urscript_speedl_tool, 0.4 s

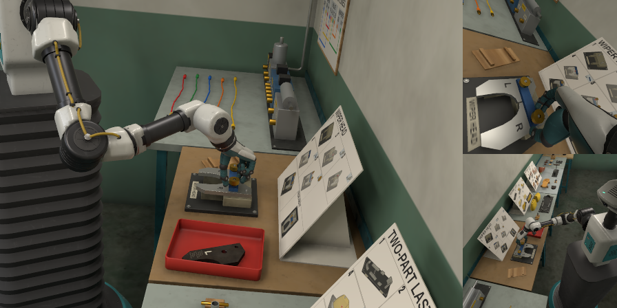R 65 683 1293, -1 100 -2, 77 2 64, 37, tips 15 21 124, 24 72 125, 6 73 125, -10 41 64, -22 40 58. Base. Camera 764, 4 42 90, 100 -9 0

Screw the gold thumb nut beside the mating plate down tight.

speedl(in_tool([-0.002, 0.000, 0.002, 0.00, -0.01, -1.63]), a=5)
rq_move(167)
set_thumb([0.000, 0.007, 0.000])
set_index([-0.003, -0.008, 0.000])
set_middle([0.000, -0.008, 0.000])
set_ring([0.000, -0.002, 0.003])
set_little([-0.001, -0.003, 0.002])
set_base([0.000, 0.000, 0.000])
